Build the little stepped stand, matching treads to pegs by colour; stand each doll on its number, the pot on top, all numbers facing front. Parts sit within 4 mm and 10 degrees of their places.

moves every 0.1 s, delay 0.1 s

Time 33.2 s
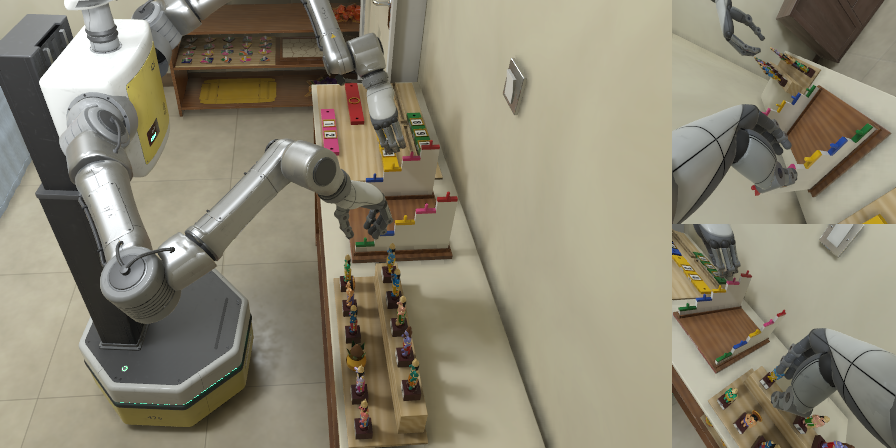C543 R515700459500600500591500541027t515529634i525572635m506573635r489573631e421680403 L537709551539592506493497600031t515473634i524425636m506425635r489425631e468622633

L497477526501480501500t500501500i501500500m500499500r500499500e488492518
L502487528500479502500t499504500i500496500m500496500r500496500e493500517
L504491529500479502500t500501500i500499500m500499500r500499500e494500514
L504495531500480501500t499504500i500496500m500497500r500497500e495502514
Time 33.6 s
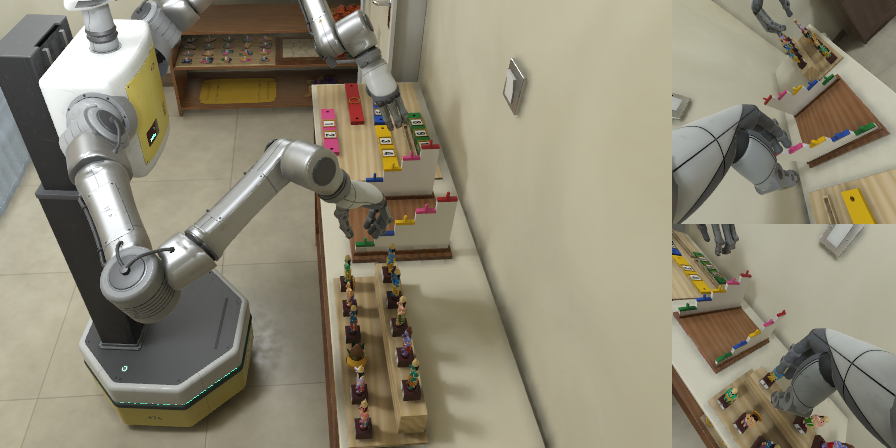C543 R515700459500600500591500541027t515529634i525572635m506573635r489573631e421680403 L537700562534593517465496593036t514475634i525423636m506422635r489422631e462615639

L503497534500480501500t500501500i500499500m500499500r500499500e495503514
L503501539500480501500t499504500i500496500m500496500r500496500e495505515
L504505542500480501500t500501500i500500499m500499500r500499500e495507516
L504510546500480501500t499504500i500497500m500497500r500497500e495510518
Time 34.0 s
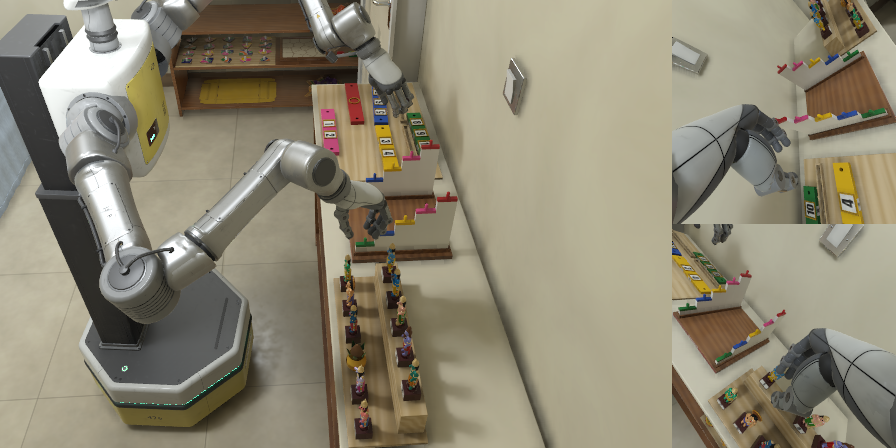C543 R515700458500600500591499541027t515529634i525572635m506573635r489573631e421680403 L539700577526593526439495579042t514478634i525420636m506420636r489419631e459615646

L504514549500480501500t499506500i500494500m500495500r500495500e496512518
L504519552500480501500e496514519
L506521553500480500500e497516517
L508523550500480500500i500499500e500517513
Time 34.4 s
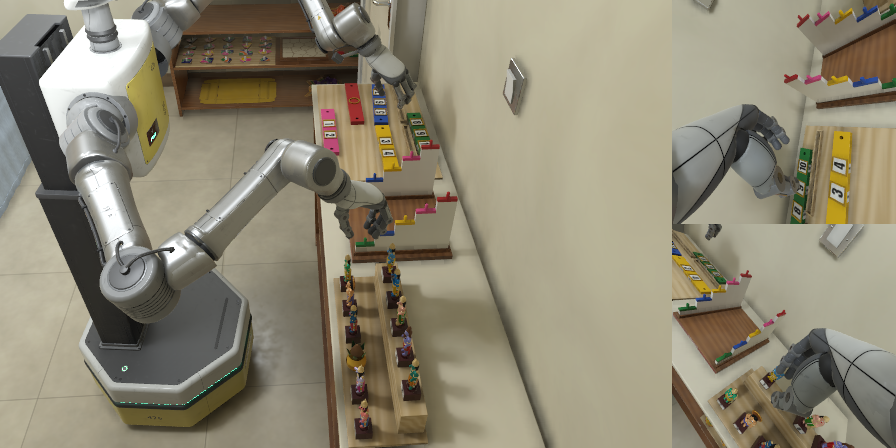C543 R515700459500600500591499541027t515529634i525572635m506573635r489573631e421680403 L541706598516594531419494559053t513484634i525414635m506415636r489414631e456620655

L510525546499480501500r500499500e505518507
L513526538499480501500
L516527533500480500500
L520528525500480500500
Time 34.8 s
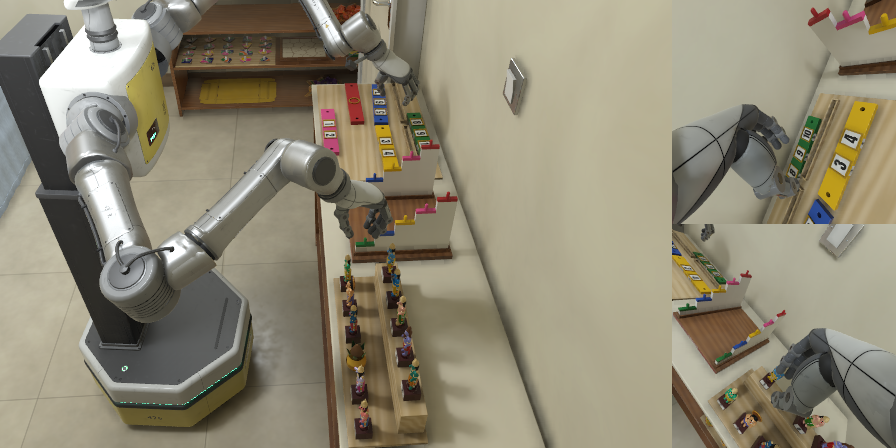C543 R515700459500600500591499541027t515529634i525572635m506573635r489573631e421680403 L546717615505594533406494533054t513485634i525414635m506414636r489413631e457627659

L522529520499480500500
L524531516499480500500
L524533513500480500500e526529473
L521535510500484500500e524530473
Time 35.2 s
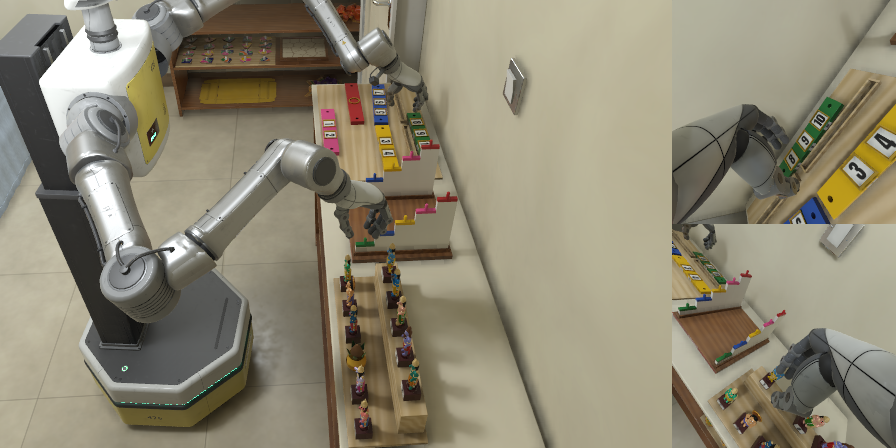C543 R515700459500600500591499541027t515529634i525572635m506573635r489573631e421680403 L555730624494595532400493504054t513485634i525414635m506414636r489413631e464636654

L515533507500488499500e519529478
L508522504500494499500
L502509501500498499500
L499501499
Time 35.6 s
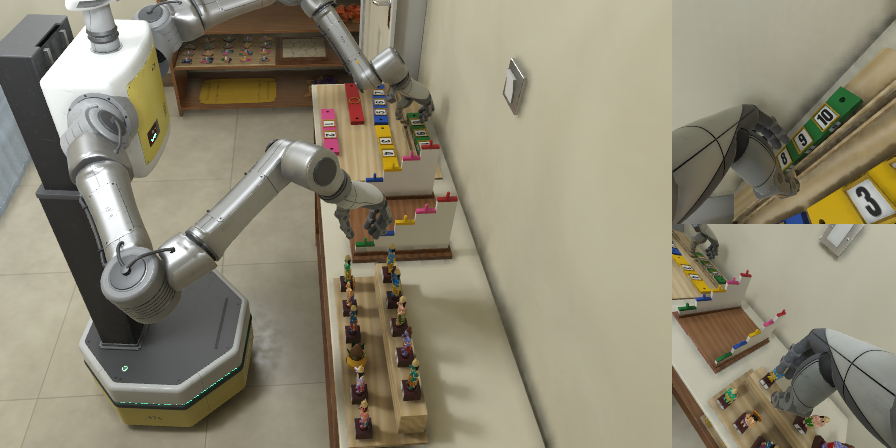C543 R515700459500600500591500541027t515529634i525572635m506573635r489573631e421680403 L561741626490595530401492490054t513485634i525414635m506414636r489413631e471646646

hold
L499500500
hold
hold
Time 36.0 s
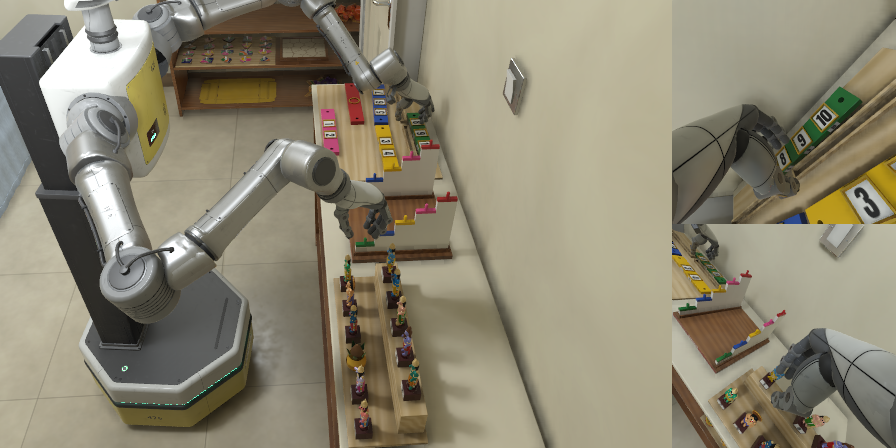C543 R515700459500600500591499541027t515529634i525572635m506573635r489573631e421680403 L561742626490595530401493490054t513485634i525414635m506414636r489413631e471647646

hold
L496497500
L494498500
L498508500
L502519500
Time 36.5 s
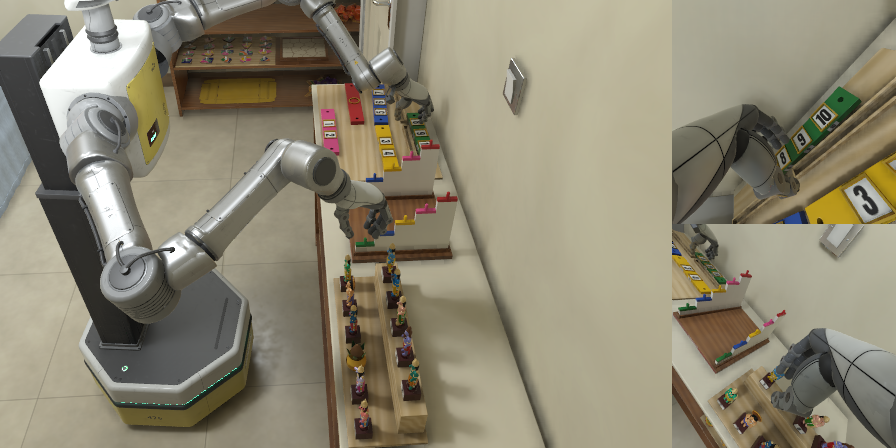C543 R515700459500600500591499541027t515529634i525572635m506573635r489573631e421680403 L560741626490595530401493490054t513485634i525414635m506414636r489413631e471646647

L503521500500501500500
L501515502
L498507505
L496504509
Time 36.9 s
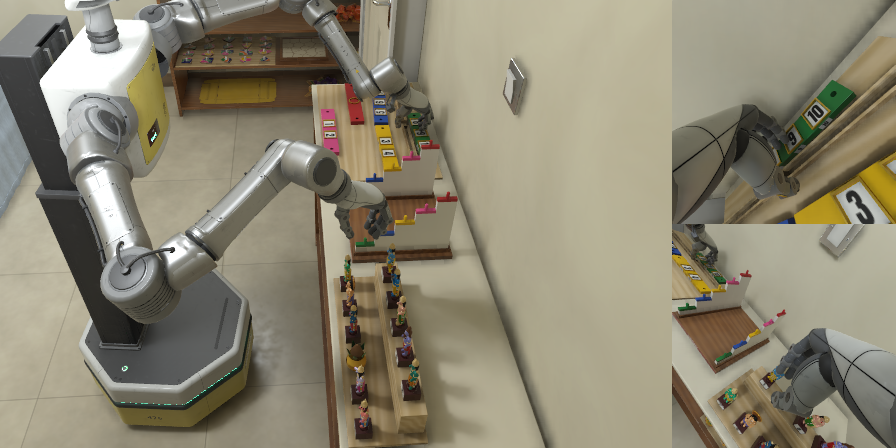C543 R515700459500600500591500541027t515529634i525572635m506573635r489573631e421680403 L561748626490595531401493490054t513485634i525415635m506414636r489413631e473652646

L496503512
L497503514
L497503514e500501501
L497503514
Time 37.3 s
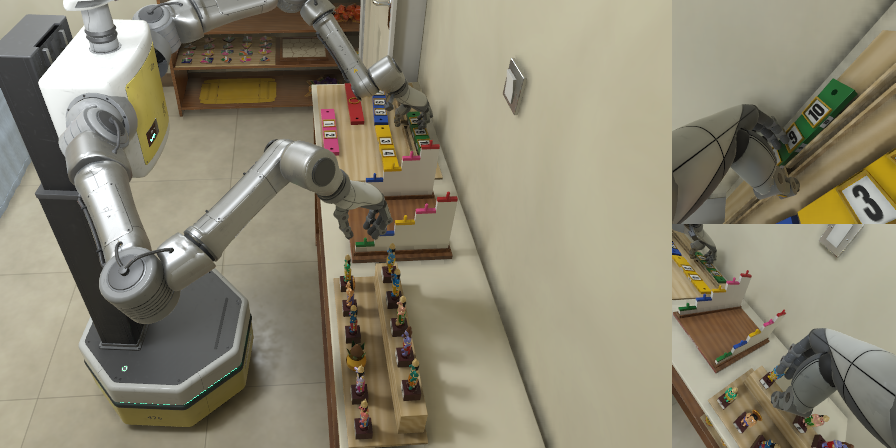C543 R515700458500600500591499540027t515529634i525572635m506573635r489573631e421680403 L561748629491595530401494491054t513485634i525414635m506414636r489413631e471652648

L497503513
L497503512
L497503509
L497502505i500498501
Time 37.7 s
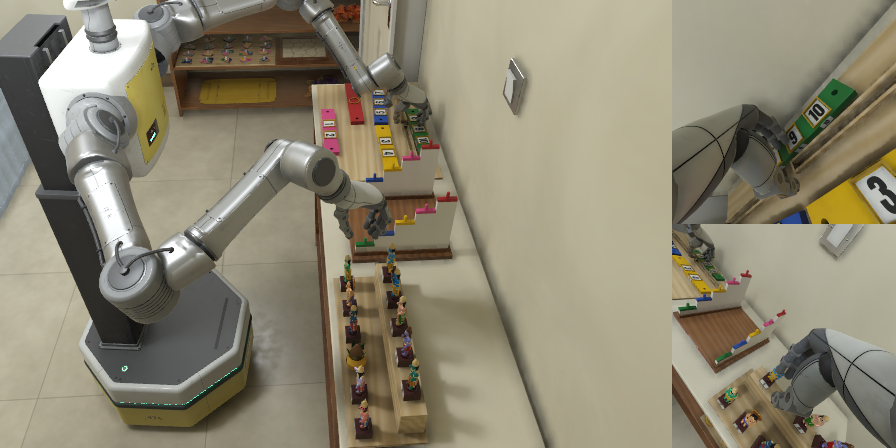C543 R515700458500600500591499541027t515529634i525572635m506573635r489573631e421680403 L561748633492595530401494491054t513485634i525415635m506414636r489413631e470651650

L498495502500499501500
L500487502498499500500
L504485505494499498500
L507488509489499497500i500501500
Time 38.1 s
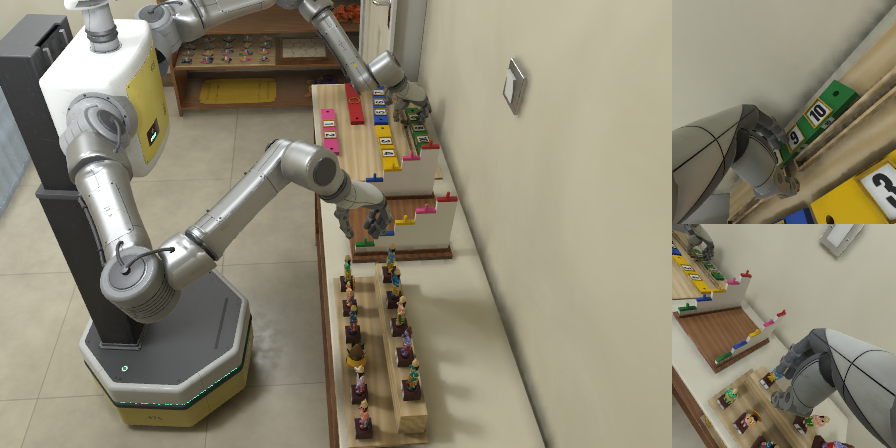C543 R515700459500600500591500541027t515529634i525572635m506573635r489573631e421680403 L561746634491595529401494490055t513485634i525413636m506414636r489413631e470650651

L509493512485499496500
L510495512484500494500e493506513
L510499512486500494500e495509510
L510501511489500496500
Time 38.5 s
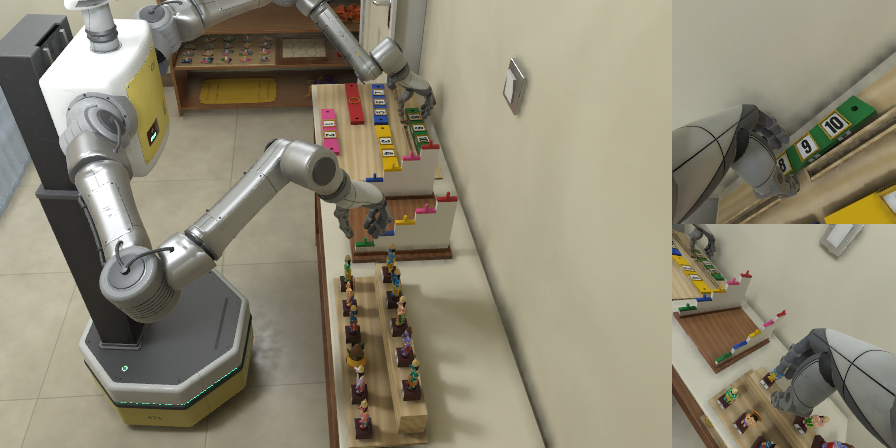C543 R515700459500600500591499541027t515529634i525572635m506573635r489573631e421680403 L565743637496599511401497490054t513485634i525413636m506414636r489413631e466651657

L506503507493500498500
L502502503
L499502501
hold
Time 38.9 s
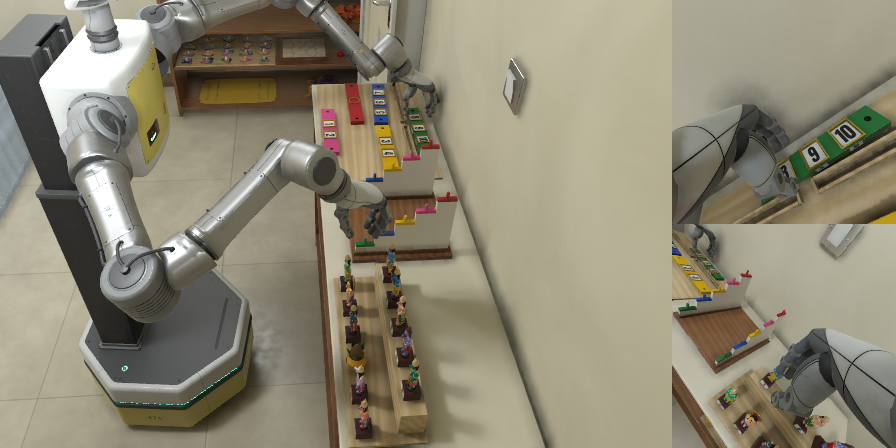C543 R515700459500600500591500541027t515529634i525572635m506573635r489573631e421680403 L568744640500600500400500491054t513485634i525413636m506414636r489413631e466653659

hold
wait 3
L498499499
hold
hold
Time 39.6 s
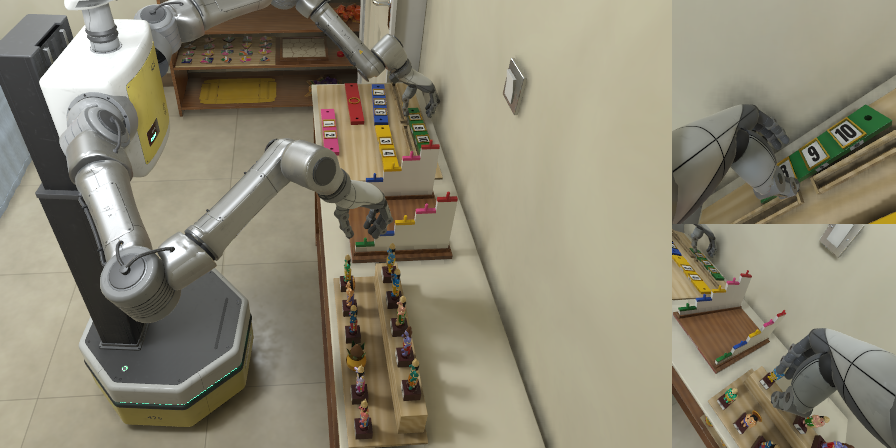C543 R515700459500600500591500541027t515529634i525572635m506573635r489573631e421680403 L568745639500600500400500491054t513485634i525413636m506414636r489413631e466654659

hold
L498507500
L498514500500499499500
L498520500
L499520501t500498500i500503500m500502500r500502500
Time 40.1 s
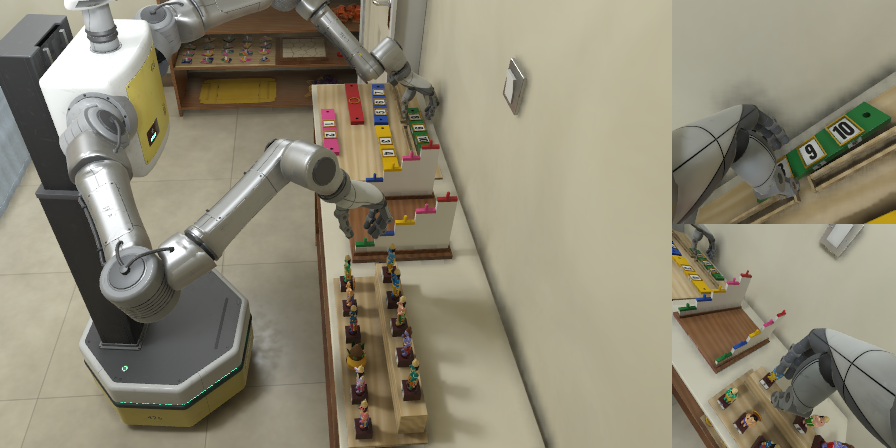C543 R515700459500600500591499541027t515529634i525572635m506573635r489573631e421680403 L568748639500600500400500490054t513485634i525414636m506414636r489413631e466656659

L499514500t501495500i500506500m500505500r500505500
Lm500505500
L498502500t501495500i500507500m500502500r500505500
Lt501495499i500507499m500501499r500505500
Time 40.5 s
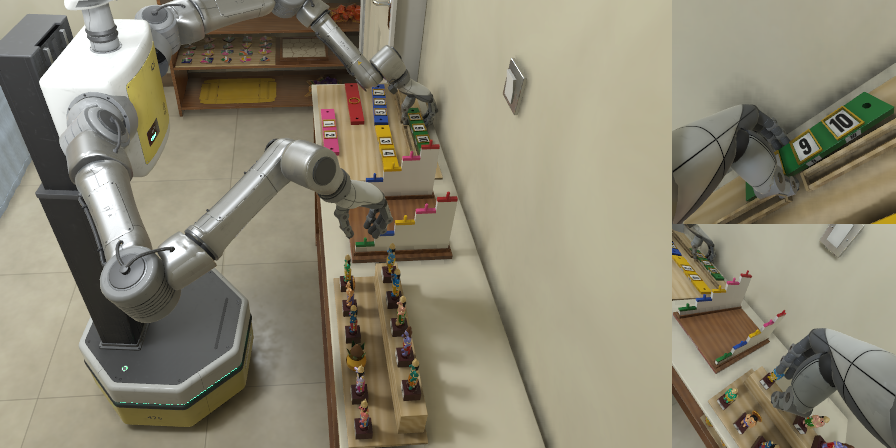C543 R515700459500600500591499541027t515529634i525572635m506573635r489573631e421680403 L568753639500600500401500490049t513483634i525418636m506416636r489417631e466660659

Li500503499r500505500
Lt501495500r500505500
Lt500498500i500503499
Lt500493499i499506499m500502500r500501500
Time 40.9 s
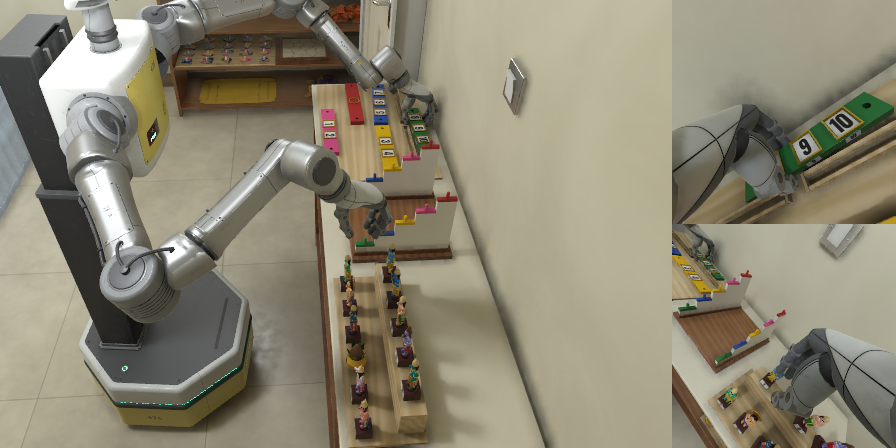C543 R515700459500600500591500541027t515529634i525572635m506573635r489573631e421680403 L568753639501600500401501490045t514480634i525421636m506417635r489422631e466661658

Lt500492499i499506499r500501500
Lt500491499m500503500r500502500
Lt501490499i500507499
Lt501488498i500508499m500502500
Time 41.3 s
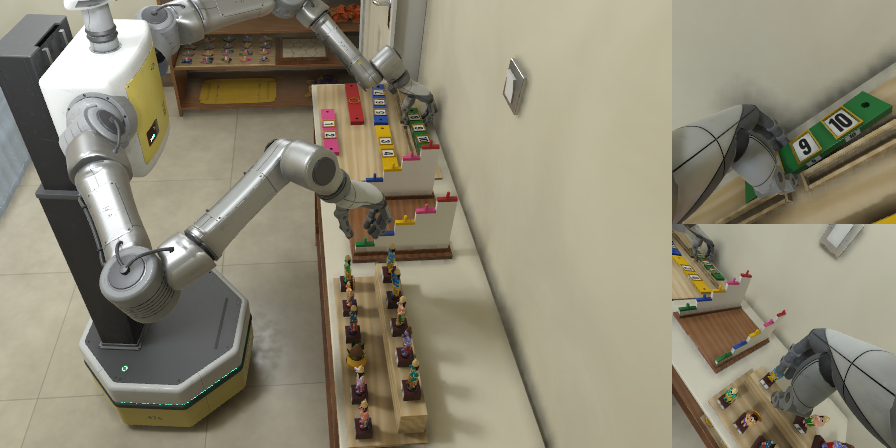C543 R515700459500600500591499541027t515529634i525572635m506573635r489573631e421680403 L568753639500600500401500490041t514479634i524422635m506420635r489423632e466660658

Lt501487498i500509499m500502500r500503499
L499500500t501485497m500502499
L498491500t501484497i499510498m500503499
L497479499t501483497i499511498
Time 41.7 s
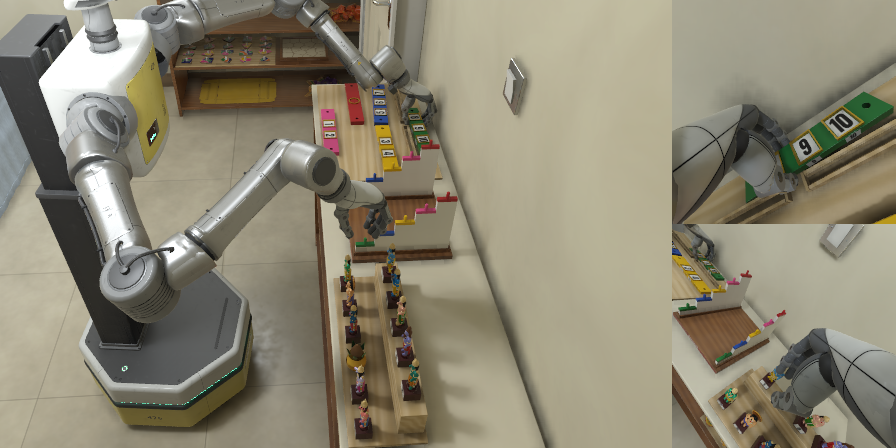C543 R515700459500600500591500541027t515529634i525572635m506573635r489573631e421680403 L568753639500600500401500490040t514478634i525423636m506422635r489423631e466660658

L493465493t501483497e496475502
L486458485t501483497e493469504
L478458475t501483497e489469507
L472463467t501483497e489473507
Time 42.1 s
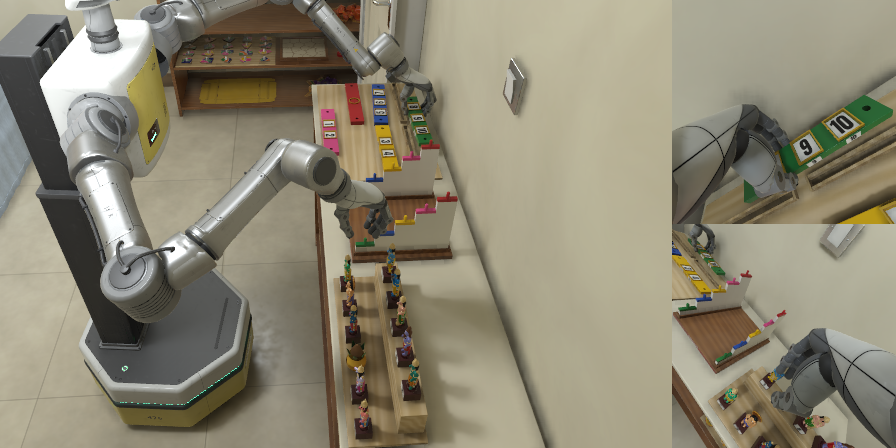C543 R515700459500600500591500541027t515529634i525572635m506573635r489573631e421680403 L565739635501600501401501490039t514478634i525423636m506422634r489423631e464651661

L469468462t501483497e490477505
L467472460499501501500t501483497e492478502
L466475459t501483497m500502500
L465476458t501483497
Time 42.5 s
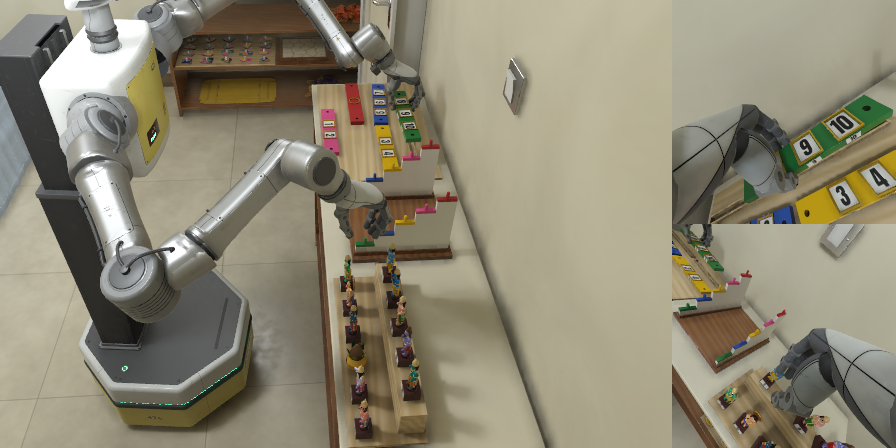C543 R515700459500600500591500541027t515529634i525572635m506573635r489573631e421680403 L552727620501600500400501490039t514478634i525423636m506422634r489423631e459641665

L464478458t501483497
L463480458499500501500t501483497e499485494
L462483458t501483497e501486492
L460486458499501501500t501483496e503488490
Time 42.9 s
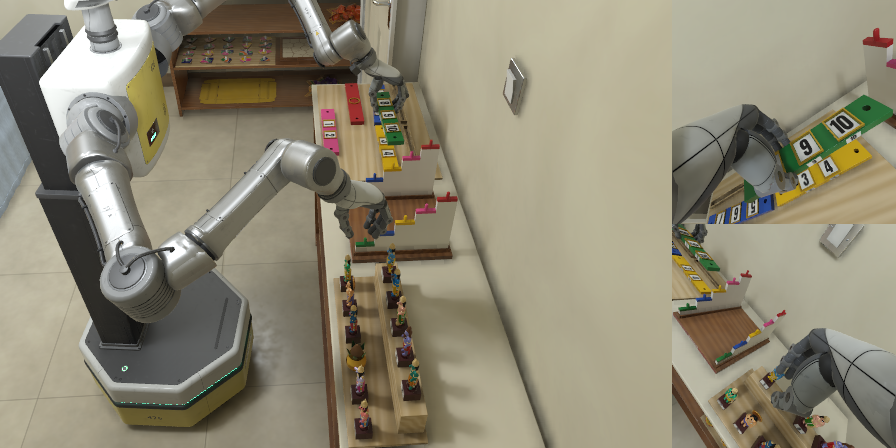C543 R515700459500600500591500541027t515529634i525572635m506573635r489573631e421680403 L538718603501600499401501490039t514478634i525423636m506422635r489423631e456634664

L458492458498501501500t501483496e505492490
L458497459498501501500t501483496e508495487
L461503457498501501500t501484497e513499483
L466507454498501501500t501484497e519503476
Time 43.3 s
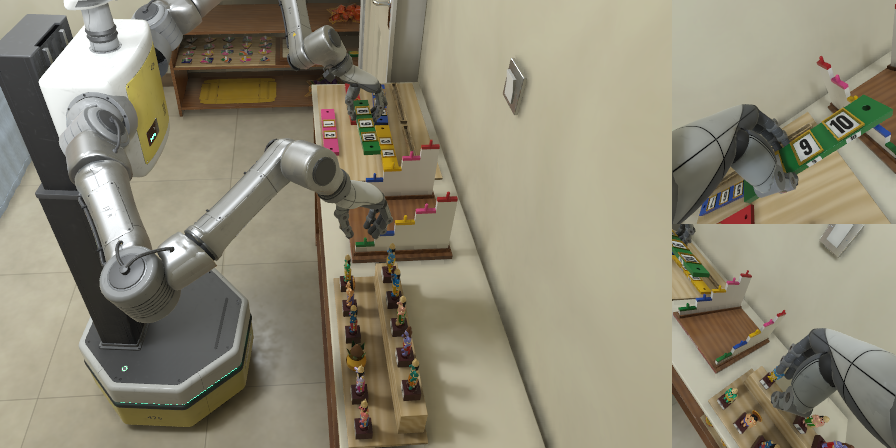C543 R515700459500600500591500541027t515529634i525572635m506573635r489573631e421680403 L521716586501600498400501491039t514478634i525423636m506422635r489423631e458631661

L474509449t501484497e525505466
L482510447499501500500t501484497e527506458
L490509444499501500500t501484497e527507452
L496509444t501484497e526510448
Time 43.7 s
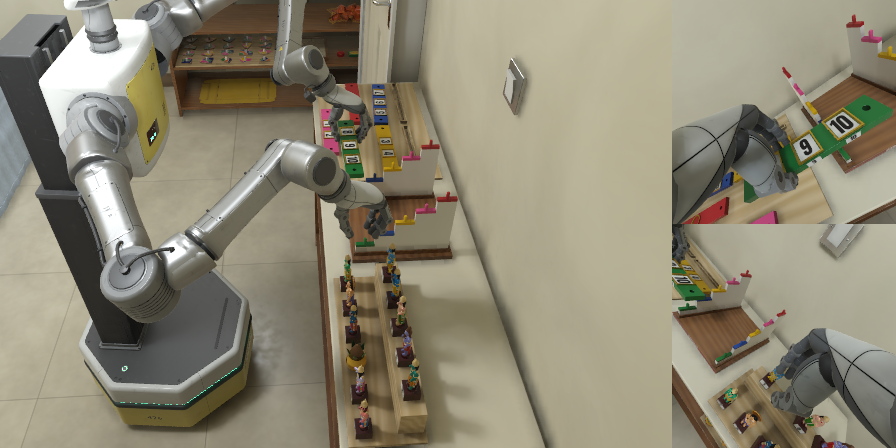C543 R515700459500600500591500541027t515529634i525572635m506573635r489573631e421680403 L511720565501600496400501492039t514478634i525423636m506422635r489423631e466632648

L501510444499501500500t500484497e523511447
L504512445t500484497e520514447
L507517448t500484497e517519449
L510522454499500500500t500484497e514523453
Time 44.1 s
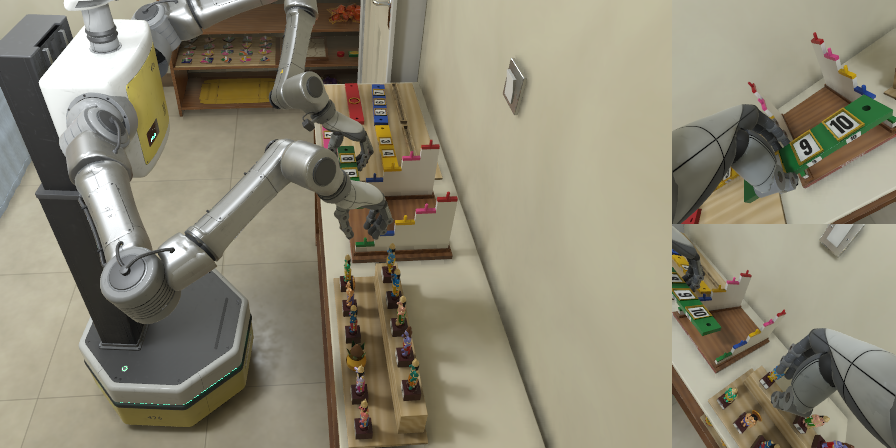C543 R515700458500600500591500541027t515529634i525572635m506573635r489573631e421680403 L512725541500600496400500493039t514478634i525423636m506422635r489423631e475636626

L512527469t500484497e511528467
L513527486t500483497e507525481
L510519498t500484497
L505509502t500483497
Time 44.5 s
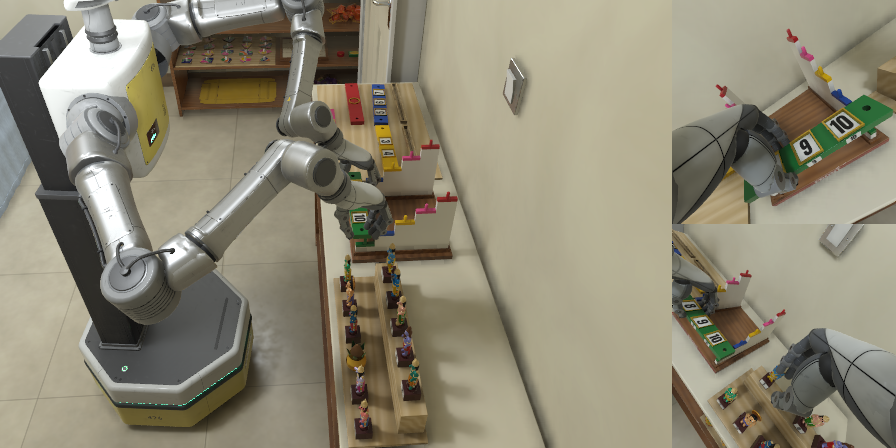C543 R515700458500600500591500541027t515529634i525572635m506573635r489573631e421680403 L517736529500600496400500493039t514478634i525423636m506422635r489423631e480645611

Lt500483497
Lt500483497
L499499501t500484496
Lt500484496
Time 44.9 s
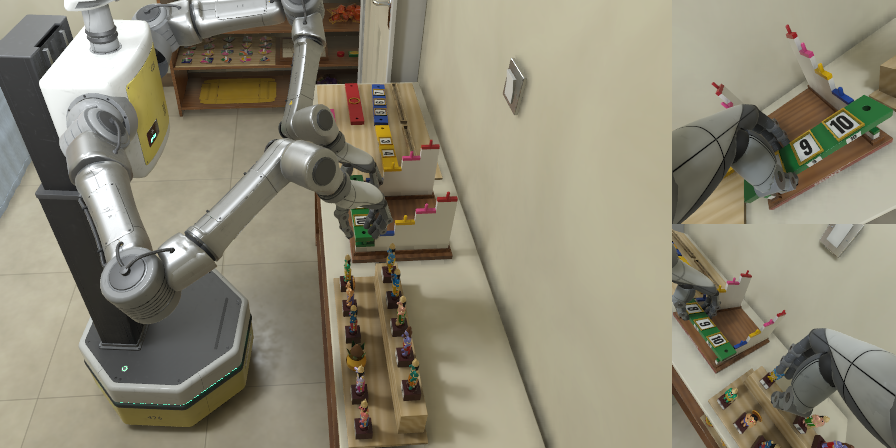C543 R515700459500600500591499541027t515529634i525572635m506573635r489573631e421680403 L517737530500600495400500493039t514478634i525423636m506422635r489423631e480647611

Lt500483496
Lt500484497
L499498502t500484497
L499498503t500484497
Lt500484497
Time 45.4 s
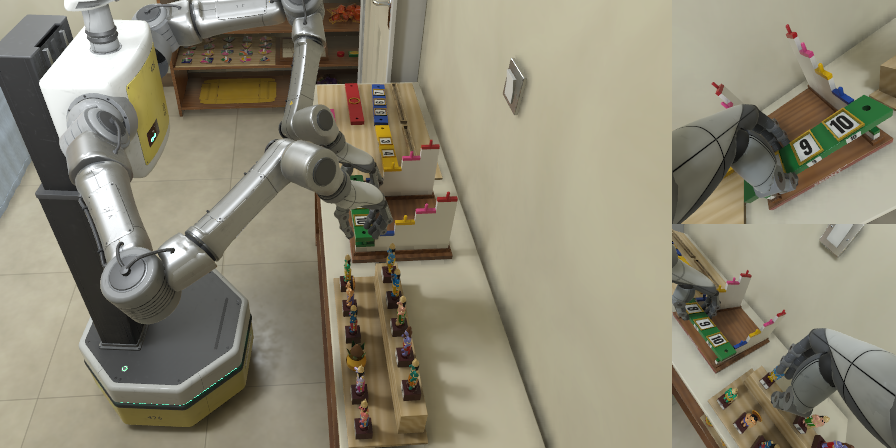C543 R515700459500600500591499541027t515529634i525572635m506573635r489573631e421680403 L518737530500600495400500493039t514478634i525423636m506422635r489423631e480647611

Lt500484497
Lt500484497
Lt500484497
L501501501t500484497
L503504502500501499500t500484497
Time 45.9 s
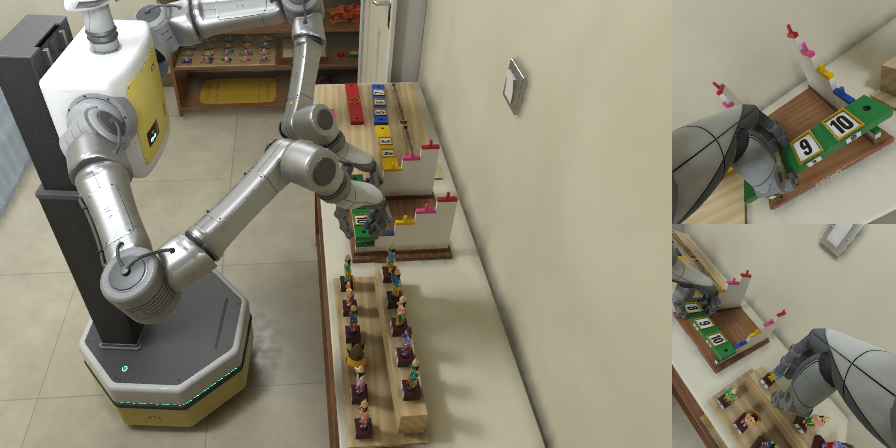C543 R515700459500600500591499541027t515529634i525572635m506573635r489573631e421680403 L518737530500600495400500493039t514478634i525423636m506422635r489423631e480647611

L503507502t500484497
L501509501500501499500t500484497
L500509501t500484497
L499509501t500484497
